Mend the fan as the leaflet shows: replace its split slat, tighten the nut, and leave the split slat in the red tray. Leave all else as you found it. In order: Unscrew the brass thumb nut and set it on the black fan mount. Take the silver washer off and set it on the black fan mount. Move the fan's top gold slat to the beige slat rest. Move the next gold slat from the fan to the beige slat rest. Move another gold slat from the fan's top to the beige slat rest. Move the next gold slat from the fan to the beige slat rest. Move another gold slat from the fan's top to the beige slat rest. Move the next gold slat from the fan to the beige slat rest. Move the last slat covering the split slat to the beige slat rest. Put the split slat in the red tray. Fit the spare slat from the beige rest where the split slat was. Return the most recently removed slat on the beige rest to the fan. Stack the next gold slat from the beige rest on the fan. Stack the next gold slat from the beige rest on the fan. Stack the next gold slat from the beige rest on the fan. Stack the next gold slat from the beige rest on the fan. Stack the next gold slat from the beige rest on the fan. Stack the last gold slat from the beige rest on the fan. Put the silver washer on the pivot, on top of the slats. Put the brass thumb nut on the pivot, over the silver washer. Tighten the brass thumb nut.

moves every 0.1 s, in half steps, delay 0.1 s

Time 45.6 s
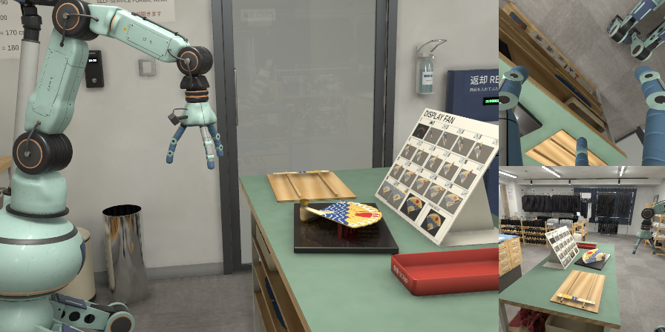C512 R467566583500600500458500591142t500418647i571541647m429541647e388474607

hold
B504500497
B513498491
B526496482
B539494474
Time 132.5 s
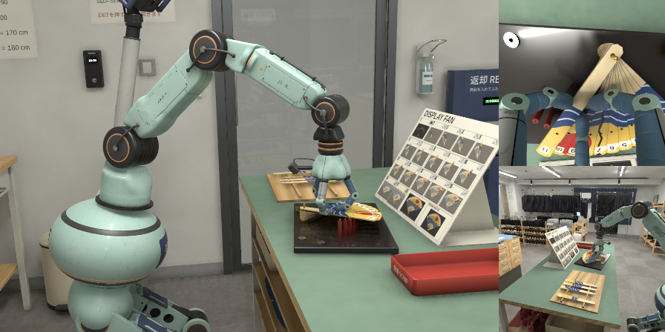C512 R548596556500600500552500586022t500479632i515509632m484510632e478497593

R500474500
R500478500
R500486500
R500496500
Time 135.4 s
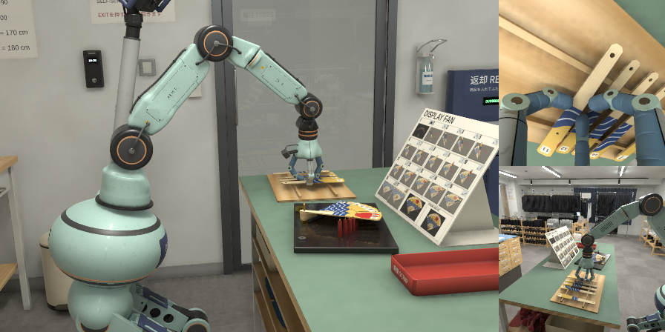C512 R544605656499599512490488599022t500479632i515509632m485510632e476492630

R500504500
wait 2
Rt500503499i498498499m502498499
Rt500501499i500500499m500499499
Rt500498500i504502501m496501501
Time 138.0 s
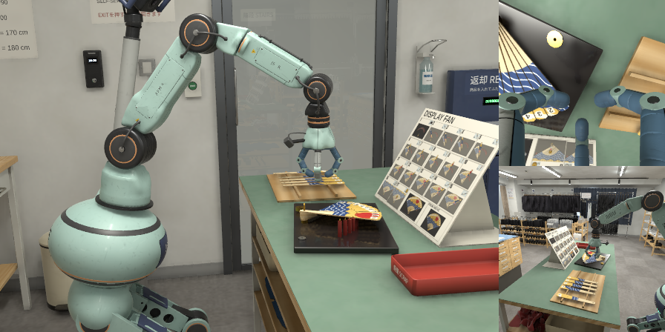C512 R547587597501600506520494598035t500475632i522513633m478513632e469485612

R508500370492520503500
R508504370492520503500
R508518383494516500500
R506532403496514499500
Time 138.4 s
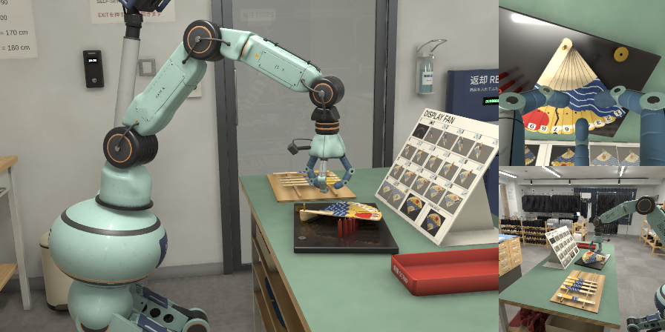C512 R548587569500600502534498594035t500475632i522513633m478513632e474490601

R504542439496510501500
R502544476
R501528496
hold
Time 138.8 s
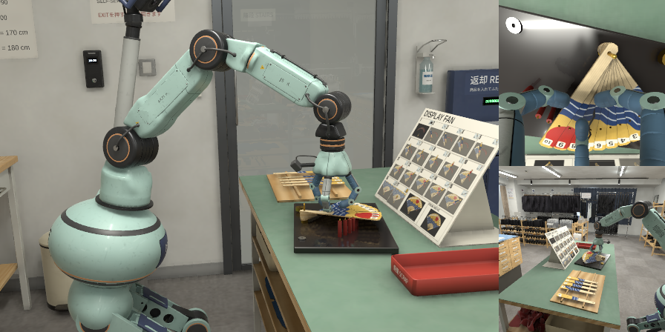C512 R549596558500600500539500592035t500475632i522513633m478513632e479497594

hold
hold
R501508502
R501514502
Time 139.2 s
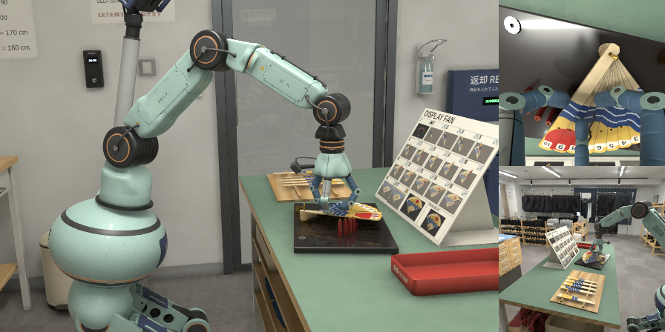C512 R549596558500600500539500592035t500475632i522513633m478513632e479497594

R500514500
R500510500
R500506500
Ri500500501
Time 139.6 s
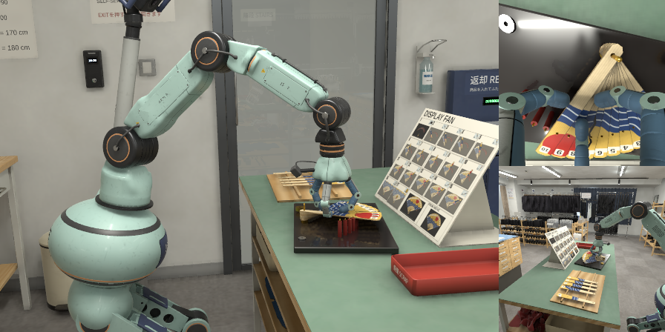C512 R549599558500600500539500592035t500475632i522512632m477513632e479498594

Rm501500501
hold
Rt500505500i496498501m504498501
hold
Rm504498500
Rt500503500i496498500m504498500
Rt500498500i499500500m500500501
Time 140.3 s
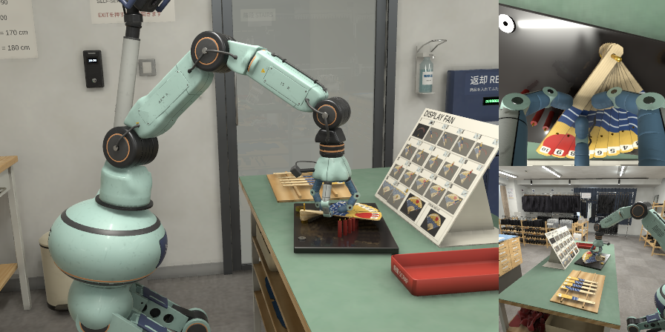C512 R549599558500600500539500592027t500479632i519511632m481511632e479498594

Rt500500499i497499499m502498499
Ri498499498
Rt500503499i497498499m503498499
hold
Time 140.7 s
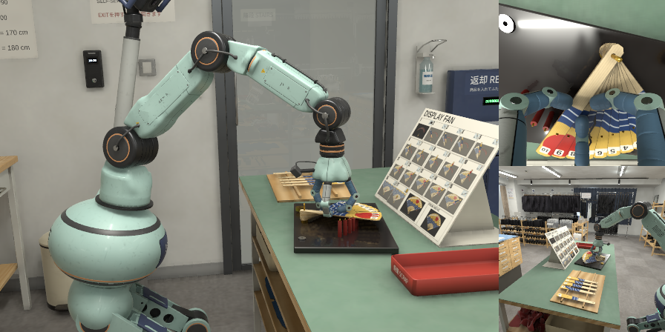C512 R549599558500600500539500592024t500479632i516510631m483510631e479498594

hold
hold
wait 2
R500494500
R500486500
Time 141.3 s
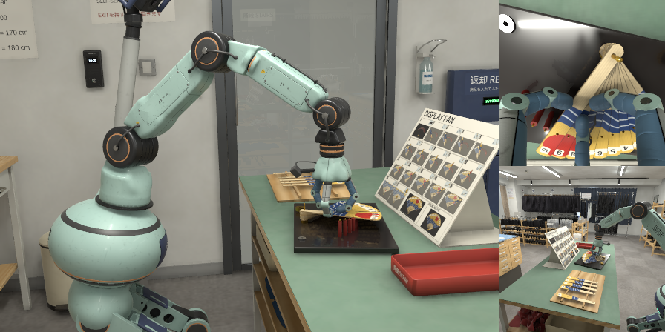C512 R549599558500600500539500592023t500479632i516510632m484510632e479498594

R500476500
R498472501
R500472500
R500476500
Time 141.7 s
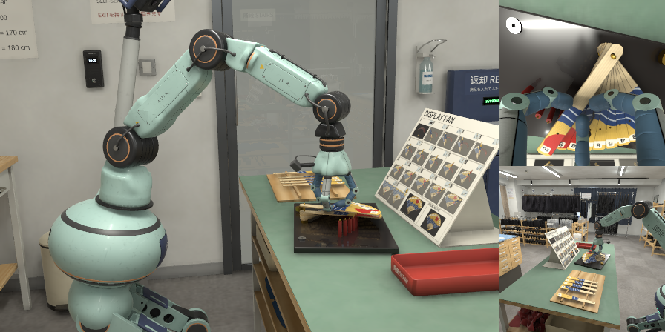C512 R549594558500600500539500592022t500479632i515509632m485510632e478496595

R500486500
hold
R500500500
hold
hold
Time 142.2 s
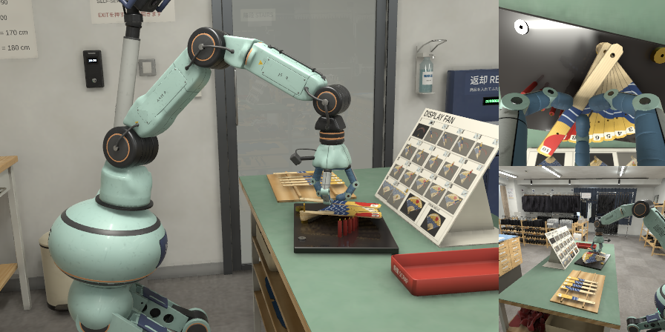C512 R549591558500600500539500592022t500479632i515509632m485510632e477495595

R500498500
R499492504
R498482524502496499500
R497476552502492499500
R495482589504486499500
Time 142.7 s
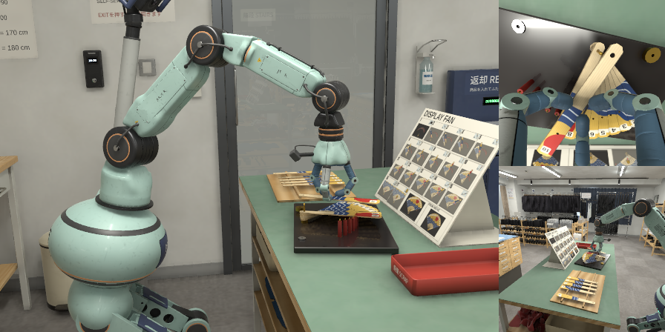C512 R549588561500600501537499593022t500479632i515509632m485510632e476494596

R495492618504480499500
R495498631504478499500
R494500635506478498500
R494500634508480499500
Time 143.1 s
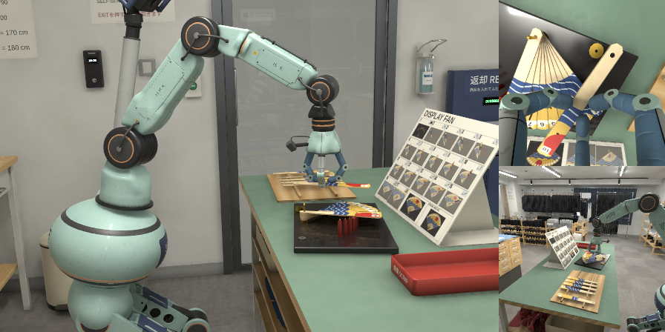C512 R548587587501600503523497597022t500479632i515509632m485510632e471488606

R492500636508480499500
R495500637506478500500
R494500634506478500500
R494502634506478500500
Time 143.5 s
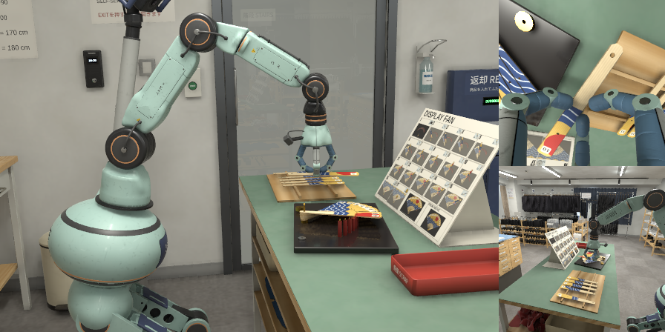C512 R546587617501600507507493599022t500479632i515509632m485510632e468485616

R494510629506480500500
R497536611506482500500
R497562582506486500500
R499570547
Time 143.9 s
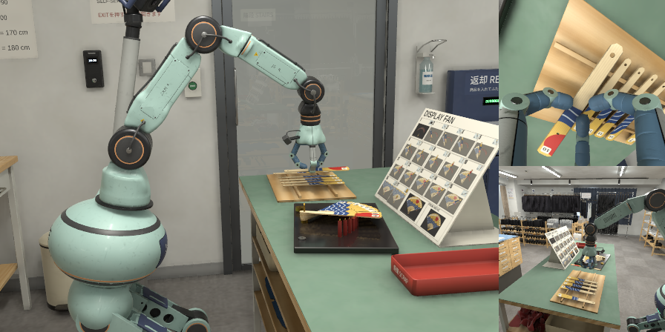C512 R545592643500599511493489599022t500479632i515509632m485510632e469486624

R501566521503498501500t500503499i498498499m502498499
R499548504
R500530500
R499512498
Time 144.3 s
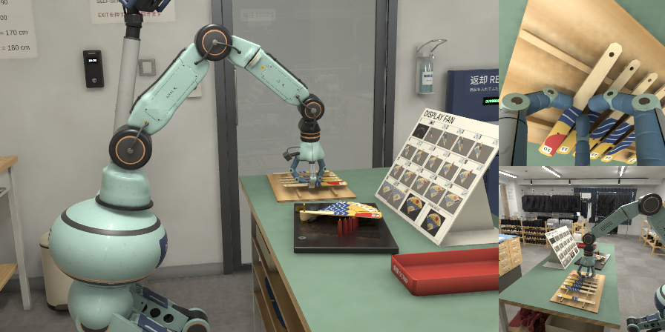C512 R545604648499599512491488599021t500479633i515509631m485510631e475491627

hold
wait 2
Rt500502499i499499499m501498499
Rt500499499i502501500m497500500
Rt500496500i506503501m494502501
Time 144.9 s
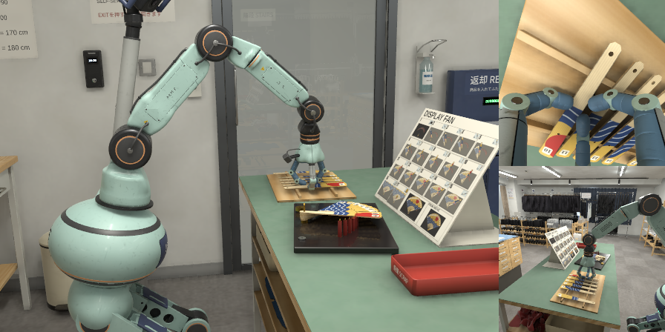C512 R545605647499599512491488599021t500479632i515509632m485510631e476491627

Rt500495500i507504501m493502501
Rt500496501i506503501m494502501
hold
Rm499501500
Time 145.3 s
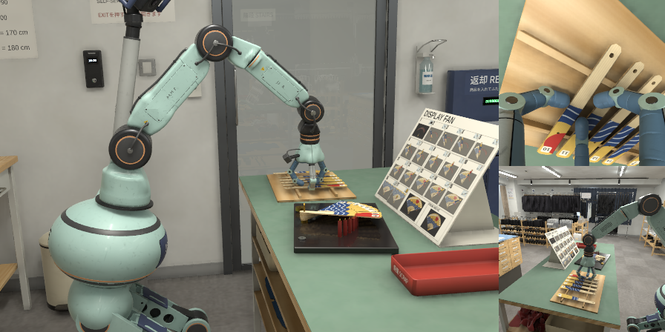C512 R545605647499599512491488599034t500475633i521513633m478512632e476491627

hold
R500496500
R500488500
R501468496
R502444487
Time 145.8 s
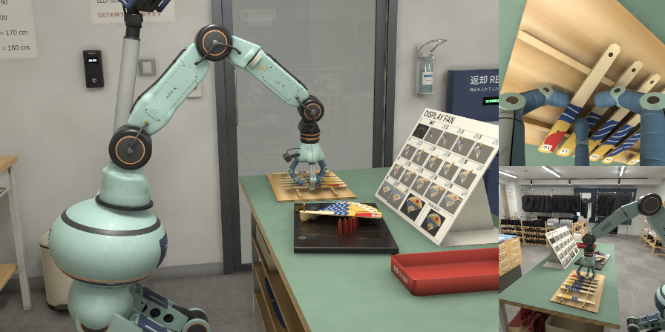C512 R545604647499599512491488599035t500474633i522513633m478513632e475491627

R503432465497504499500
R503436435497508499500
R504454409496510501500
R507472394496512501500
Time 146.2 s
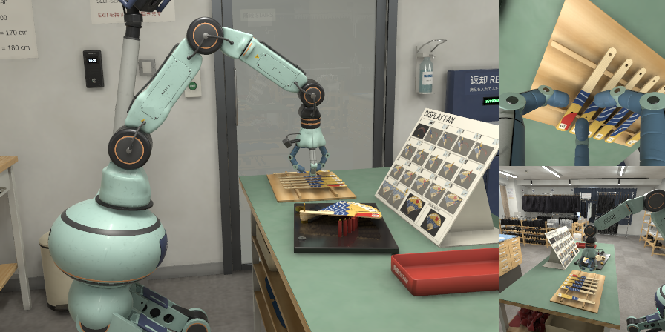C512 R545591639500599511494489599035t500474633i522513633m478513632e469486623

R507486387496514499500
R507494381494514500500
R506498377494514500500
R506500377494514500500
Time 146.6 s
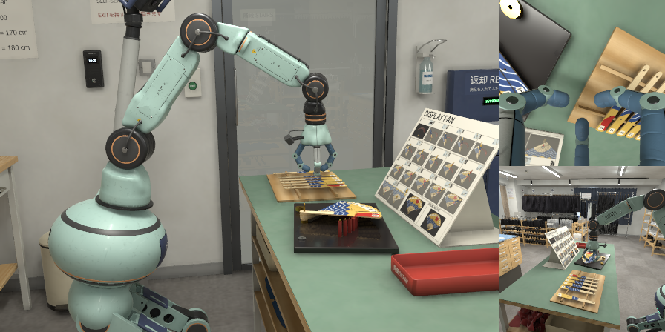C512 R547587611501600508505492600035t500474633i522513633m478513632e469485614

R506500379494514502500
R508500378492514503500
R507502375492514501500
R508502377494514500500
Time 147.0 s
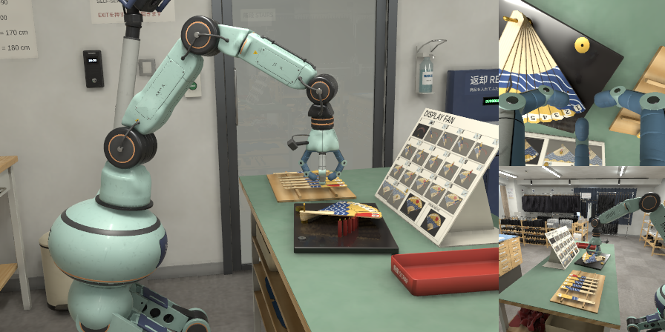C512 R548587584500600504516496599035t500474633i522513633m478513632e473489605

R506512390494514500500
R505532411494512500500
R505544441
R503546471498502501500
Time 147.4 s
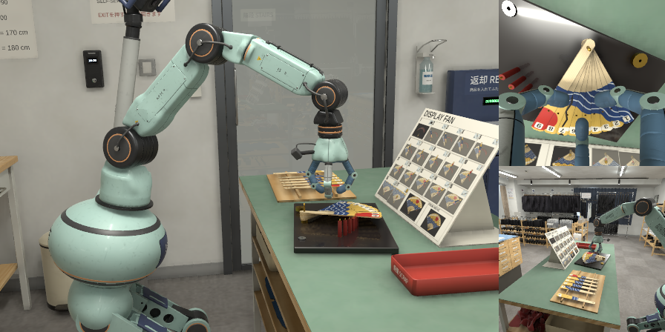C512 R549590564500600501524499597035t500474633i522513633m478513632e476494598

R501532491
R500514500
hold
R500500500
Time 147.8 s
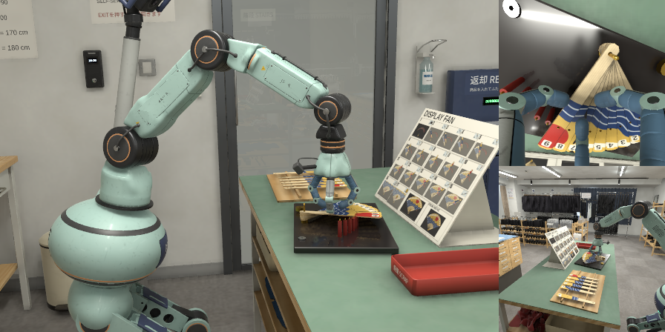C512 R550597560500600500525500597035t500474633i522513633m478513632e479497595

hold
R500504500
R500512500
R500514500
R500512500
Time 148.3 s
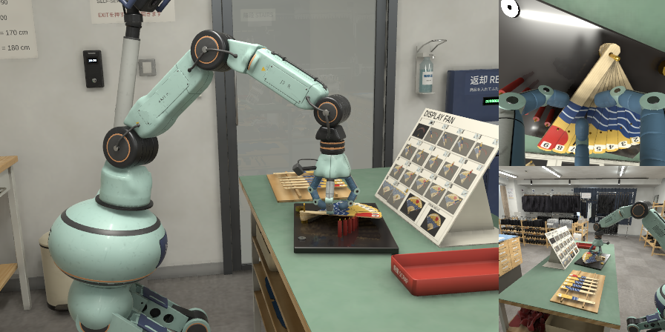C512 R550598560500600500525500597035t500474633i522513633m478513632e479498595

R500508500
hold
hold
Rt500506500i496498501m504498501
hold
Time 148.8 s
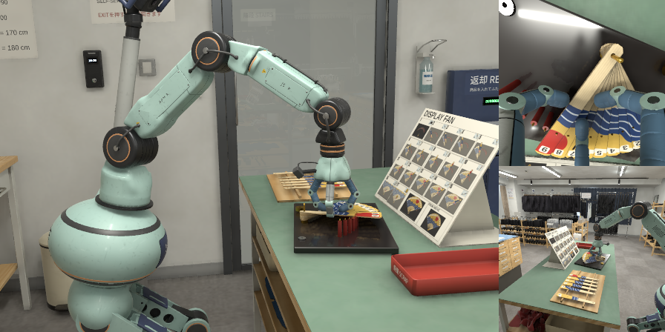C512 R550599560500600500525500597035t500474633i522513632m478513632e480498595

Rm504498501
R500504500t500503499i496498500m504497500
Rt500499499i499499499m501499499
Rt500501498i497498498m503498498
